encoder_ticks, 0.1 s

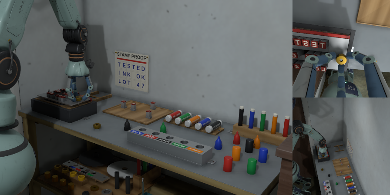R joints -22 15 125 -6 32 130, 339 143 85, 0 0 -100, -22 -97 0, 32, tips 0 -24 146, 20 12 146, -21 12 147. Torso joints 238. Base. Camera -409 -1071 517, 65 70 -29, 74 -68 1
1802,2215,3465,1978,2415,3522,32,0,-24,146,20,12,146,-21,12,147,238,0,0,2048

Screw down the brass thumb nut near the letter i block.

1802,2215,3464,1975,2416,3184,33,0,-24,146,21,12,146,-22,13,147,238,0,0,2048
